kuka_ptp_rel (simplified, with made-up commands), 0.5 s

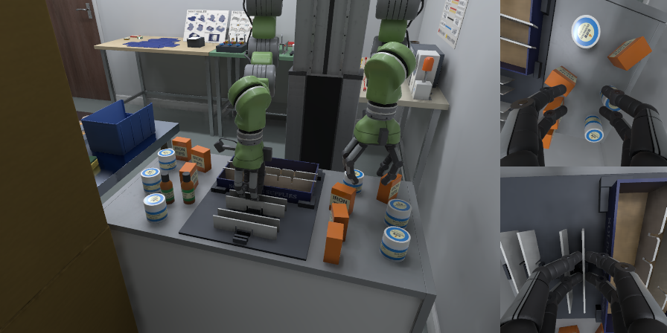R joints -11 3 57 45 131 133 -38, 551 -103 36, 0 0 -100, -100 0 0, 1, tips 19 -8 147, 18 9 147, -18 9 147, -18 -9 147. L joints -3 -17 89 40 122 145 51, 501 173 109, 0 0 -100, -27 96 0, 52, tips 18 34 146, 18 -34 146, -18 -34 146, -18 34 147. Torso joints 682. Base. Camera 1230 110 522, -83 -26 -50, -30 96 -1

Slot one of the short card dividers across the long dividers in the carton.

R: PTP_REL {A1 -0.10, A2 -0.39, A3 1.78, A4 -0.34, A5 -1.27, A6 1.85, A7 -1.16}
R: GRIP(0.0)
R: SET_thumb({thumb_x 0.0, thumb_y 18.9, thumb_z -11.3})
R: SET_index({index_x 0.0, index_y -26.6, index_z -17.3})
R: SET_middle({middle_x 0.0, middle_y -27.2, middle_z -17.3})
R: SET_ring({ring_x 0.0, ring_y 26.8, ring_z -17.4})
L: GRIP(52.0)
